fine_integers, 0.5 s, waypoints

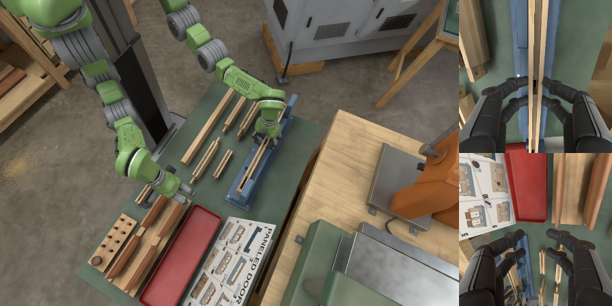R 480 -381 181, 34 8 -94, -94 4 -34, 35, tips 18 -25 147, 18 26 147, -18 26 147, -18 -26 147. L 639 -22 113, 9 -2 -100, 100 1 9, 15, tips 18 15 144, 18 -16 145, -18 -16 145, -18 15 145. Base. Camera 712 -497 972, -19 38 -91, 88 47 1
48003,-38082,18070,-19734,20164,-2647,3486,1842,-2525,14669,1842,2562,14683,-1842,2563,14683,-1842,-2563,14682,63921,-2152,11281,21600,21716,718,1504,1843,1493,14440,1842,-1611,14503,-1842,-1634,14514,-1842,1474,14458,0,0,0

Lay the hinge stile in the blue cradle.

48017,-38074,18060,-19736,20165,-2650,3500,1842,-2543,14672,1842,2527,14704,-1842,2528,14704,-1842,-2528,14704,63964,-2012,10099,21661,21770,847,59,1844,-1410,12737,1842,2776,11424,-1842,2865,11416,-1842,-2744,11534,-17,-8,0
